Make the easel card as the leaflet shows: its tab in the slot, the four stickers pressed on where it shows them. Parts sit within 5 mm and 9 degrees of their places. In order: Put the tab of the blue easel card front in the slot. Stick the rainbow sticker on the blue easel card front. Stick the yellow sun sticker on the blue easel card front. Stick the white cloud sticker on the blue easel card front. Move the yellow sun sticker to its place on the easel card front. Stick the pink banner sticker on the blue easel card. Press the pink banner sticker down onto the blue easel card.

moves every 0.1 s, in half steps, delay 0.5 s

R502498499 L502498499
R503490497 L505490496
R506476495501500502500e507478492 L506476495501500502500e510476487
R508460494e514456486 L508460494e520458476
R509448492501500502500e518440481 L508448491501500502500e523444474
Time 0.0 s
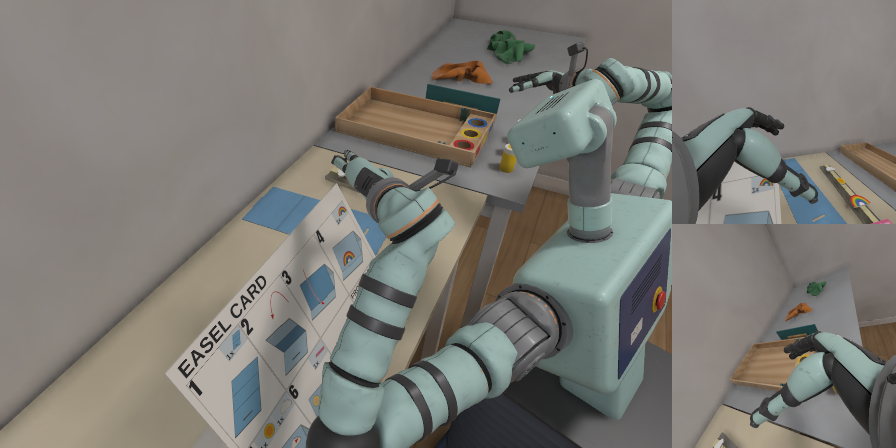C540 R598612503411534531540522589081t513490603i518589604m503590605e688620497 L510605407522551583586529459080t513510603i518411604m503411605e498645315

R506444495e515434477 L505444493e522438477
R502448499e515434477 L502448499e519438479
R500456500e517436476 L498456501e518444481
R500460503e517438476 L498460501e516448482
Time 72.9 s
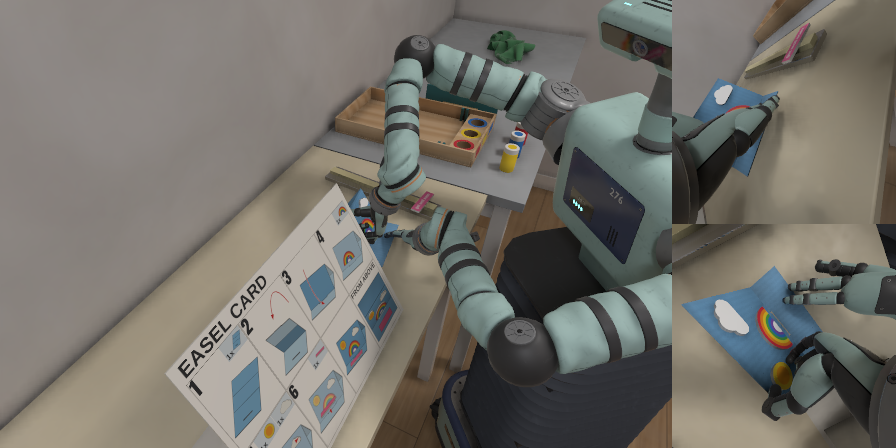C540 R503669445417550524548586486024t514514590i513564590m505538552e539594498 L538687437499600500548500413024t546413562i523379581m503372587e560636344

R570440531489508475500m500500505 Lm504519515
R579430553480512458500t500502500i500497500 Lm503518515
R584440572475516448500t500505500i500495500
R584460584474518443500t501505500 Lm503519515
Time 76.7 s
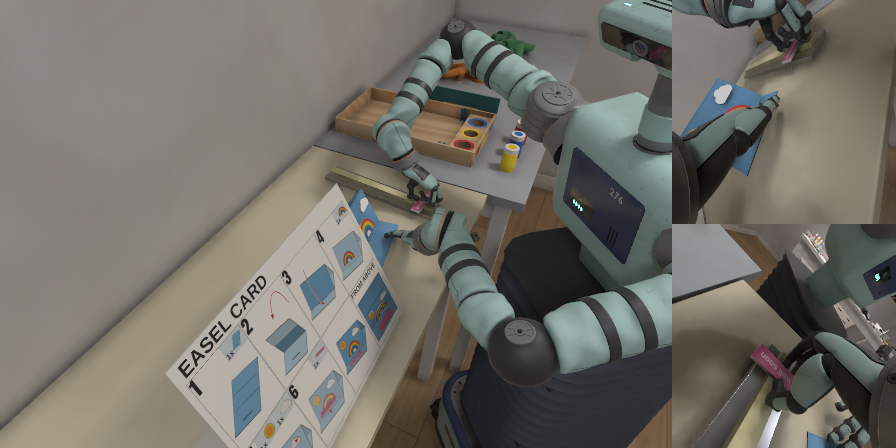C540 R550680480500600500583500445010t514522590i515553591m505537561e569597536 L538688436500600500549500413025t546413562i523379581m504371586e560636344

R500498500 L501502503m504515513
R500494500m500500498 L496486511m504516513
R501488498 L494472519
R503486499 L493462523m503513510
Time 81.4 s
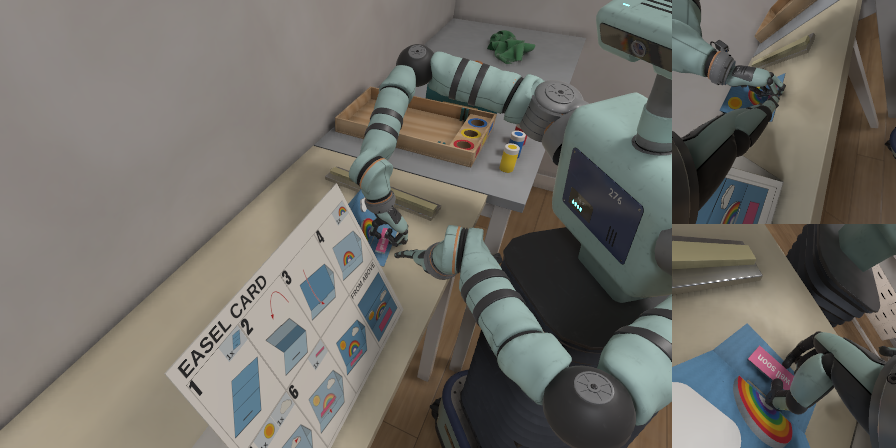C540 R523684450471595510590531469011t514522591i515553591m505538553e542602508 L540675407502600496544495410025t546413562i523379581m504371585e567624317

Ri499505502
Ri499504502
Ri499504502
hold
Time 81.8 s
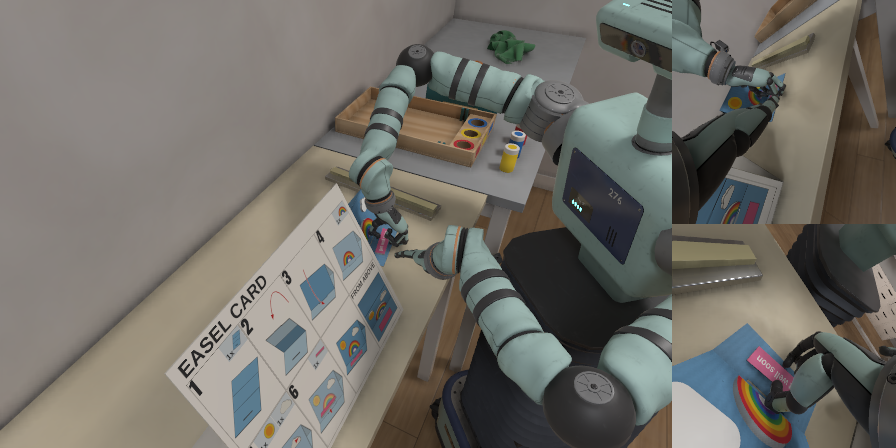C540 R523684450471595510590531469013t514520591i515555590m505538553e542602508 L540675407502600496544495410025t546413562i523379581m504371585e567624317

Ri499504503
hold
hold
R504496499t500499499i499506502
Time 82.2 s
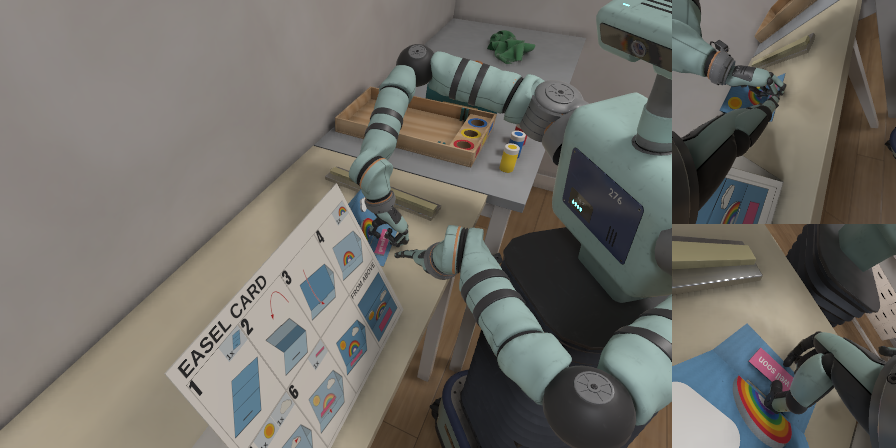C540 R523684450471595510590531469014t514520591i514557591m505538553e542602508 L540675407502600496544495410025t546413562i523379581m504371585e567624317

R507492498t499498500i498507502
R511484497t499497500i498509501m500499504
R514476496t500502500i500501500m500499509
R520460498499500502500t500504499i501494498
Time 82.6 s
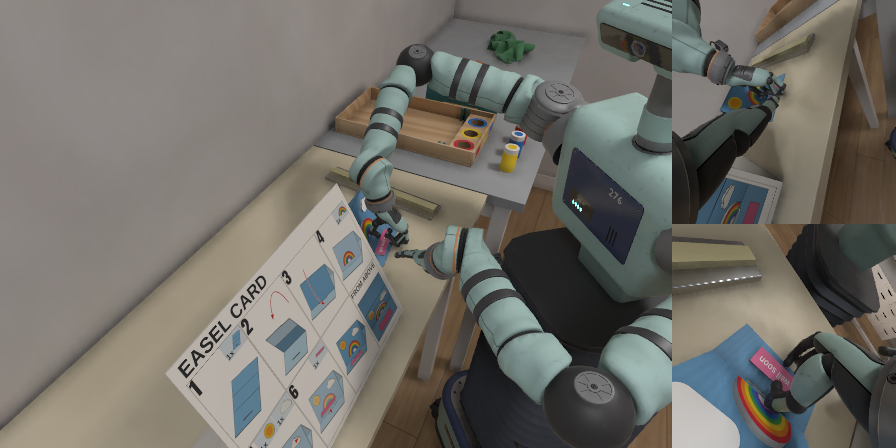C540 R523684450471595510590531469015t514520591i514557591m505538553e542602508 L540675407502600496544495410025t546413562i523379581m504371585e567624317

R528440503501500504500t500505499i501491498m500500504
R537416514503500509500t500499500i500498499
R542400526506500513500t499491503i499508502m500500501 L503498505
R539394534507500517500t499486503i499514503 L496504530
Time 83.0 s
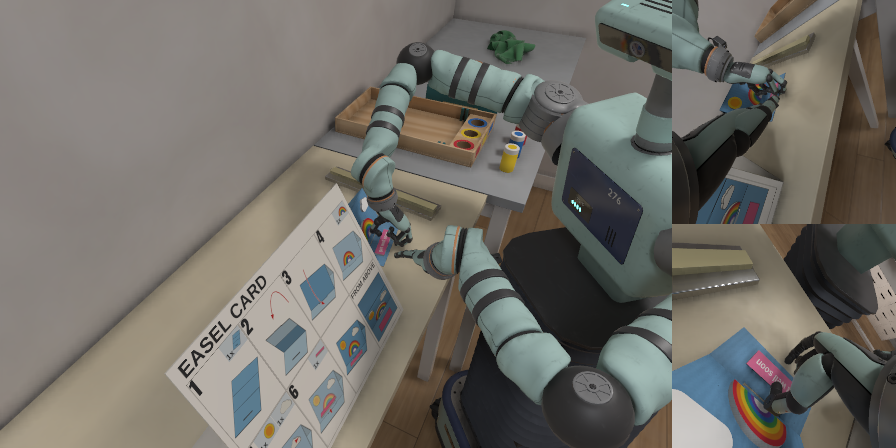C540 R525682449471595510590531469020t514518591i513565593m505537555e542601508 L539675407502600496544495410025t546413562i523379581m504371585e567624317

R536396539506502519500 L488510557
R529416539508502520500t500493501e553458532 L482512574
R520440530507502517500 L481514578
R512466514505500510500t500498500 L485522565499502502500
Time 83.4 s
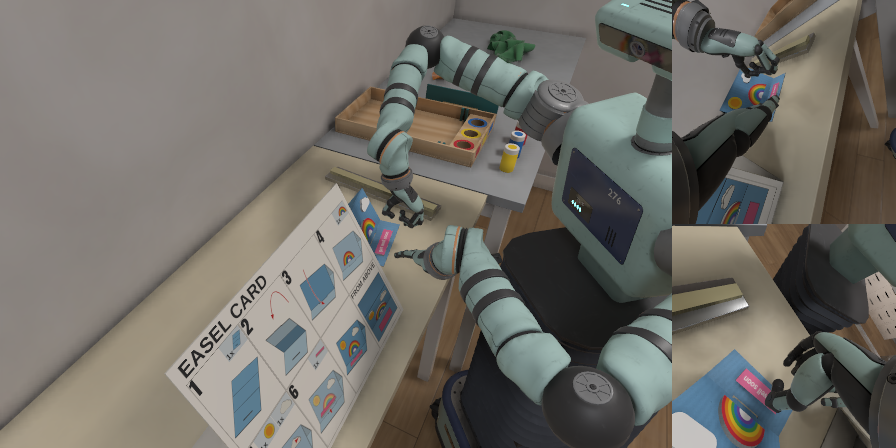C540 R531667451465593511588536470014t514521590i514559592m505536561e547594513 L540675407502600496544495410025t546413562i523379581m504371585e567624317

L491530546
L496530520
R501496496 L502526501502500501500
L504522493
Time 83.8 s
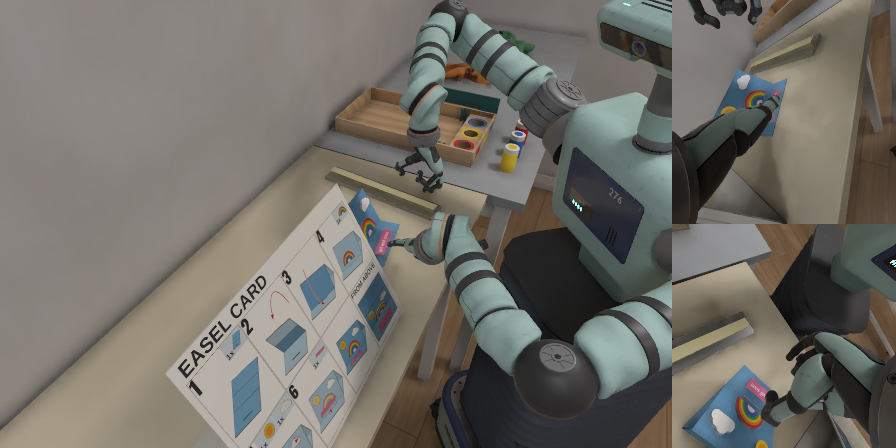C540 R538647460452586516581551471033t513508593i513571594m505536562e560583523 L536678420503600495544495410025t546413562i523379581m504371585e562626328

L506522494
hold
L503508499m501503505
Lm501505506
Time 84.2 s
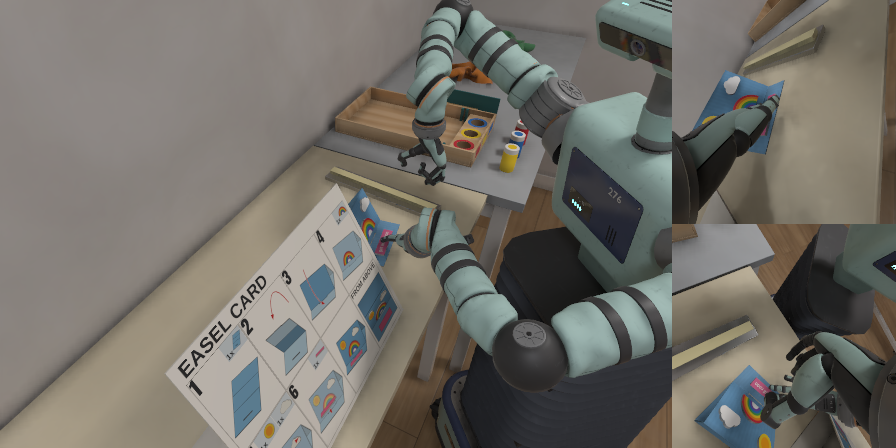C540 R538645461450585517580553472035t513507593i513571594m505536562e562581524 L534684429502600495543494410025t546413562i523379581m504371585e559631338

Lm501506508
Lm501508510
Lm501510512
L503500499m501511513
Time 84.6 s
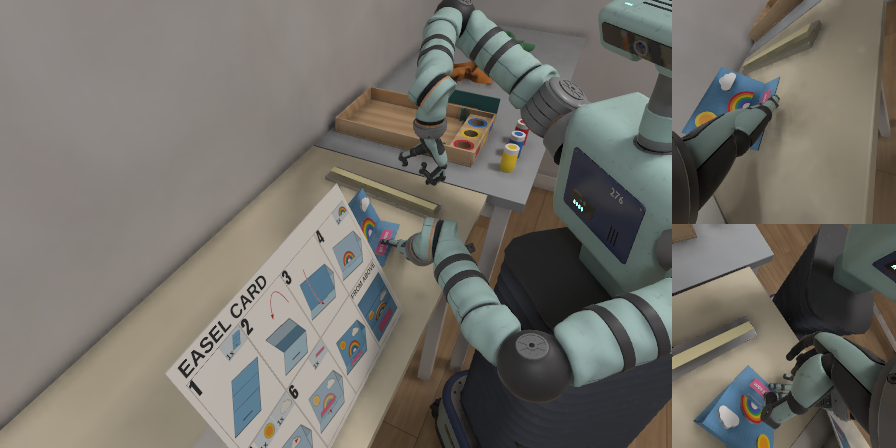C540 R538644461450585518580553472035t513507593i513571594m505536562e562581524 L535687428501600497543497410027t546413562i523379581m503366579e561634337

L498486508m501512514
L494470513
L498462499m501509510
L504458480m500505505
L511456453m500496496
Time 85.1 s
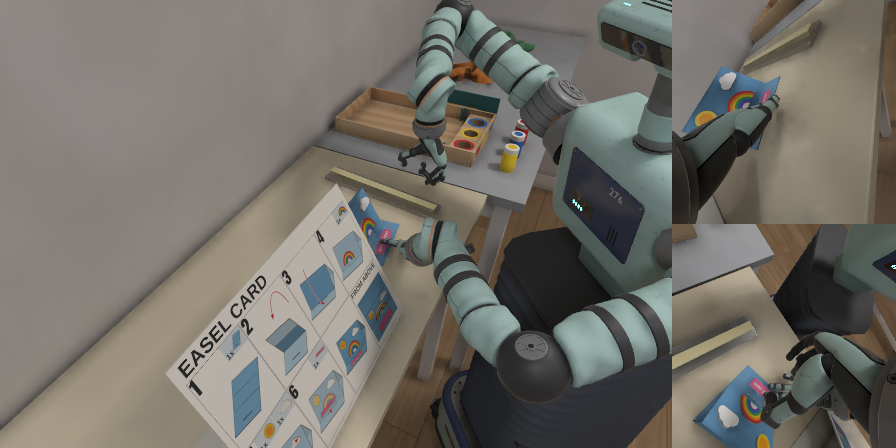C540 R538644461450585518580553472035t513507593i513571594m505536562e562581524 L535687428501600498543497410027t546413562i523379581m503366579e561634337

L517456430m499494494
L518456420m499494494
L518456420
L517456423
